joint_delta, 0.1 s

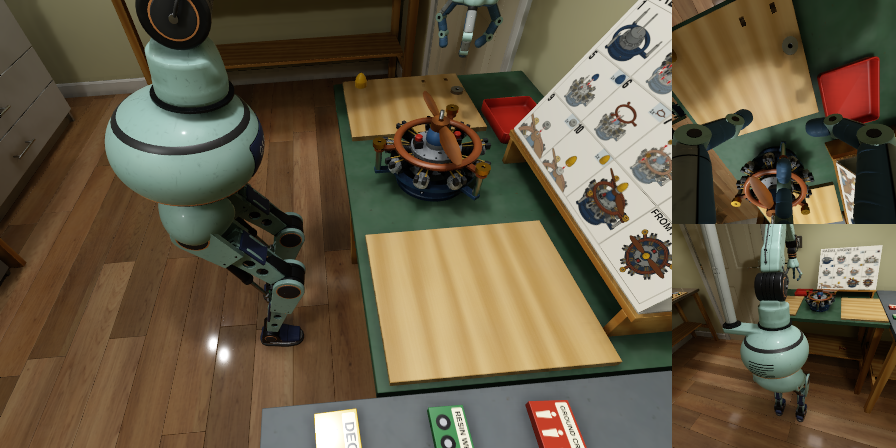R joints -6 28 88 -1 56 56, 526 54 975, -1 -1 -100, 66 -76 0, 63, tips 0 -48 147, 30 17 136, -31 18 137. Torso joints 268. Base. Camera 204 -758 1342, 2 67 -74, 100 -8 -4

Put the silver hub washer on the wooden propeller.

R457565445495487531489t500512491i496498496m504498495 B500500500
